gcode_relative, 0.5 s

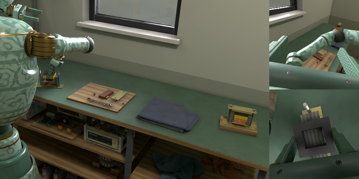R 500 -7 85, -12 40 -91, 96 26 -1, 72. L 400 -11 472, 38 -91 -18, -92 -35 -15, 110. Base. Camera -1065 -927 815, 89 20 -42, 25 -97 7

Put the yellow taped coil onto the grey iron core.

T1 G91 G1 X0.1 Y0.3 Z-16.9 A-0.1 B0.1 C0.0 S61.5
